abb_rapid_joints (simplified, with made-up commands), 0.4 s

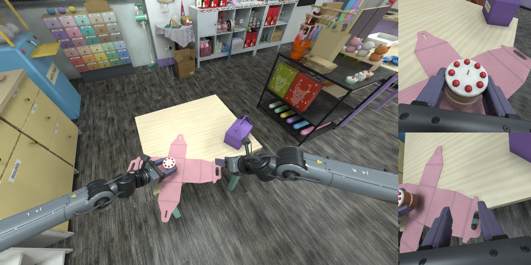R joints 88 58 -105 119 -31 -21 -51, 535 -150 94, 56 44 -71, 26 -90 -35, 44. L joints 77 52 -110 106 0 -7 -104, 564 92 54, 54 -69 -48, -79 -62 -1, 59. Torso joints 321. Base. Camera 236 -9 669, 64 -8 -77, -12 -99 0
T_ROB_R: MoveAbsJ [88.2,58.5,-104.8,119.1,-31.3,-21.3,-50.8], v10, fine, tool0;
T_ROB_R: g_MoveTo 43.8;
T_ROB_L: MoveAbsJ [77.2,52.2,-110.1,106.1,-0.2,-7.1,-104.3], v10, fine, tool0;
T_ROB_L: g_MoveTo 58.8;
Set_torso [320.6];
Set_base [0.0,0.0,0.0];

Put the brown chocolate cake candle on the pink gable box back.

T_ROB_L: MoveAbsJ [76.2,50.7,-110.0,105.0,0.5,-7.6,-104.5], v30, fine, tool0;
T_ROB_L: g_MoveTo 55.7;
Set_base [0.1,-0.2,0.0];
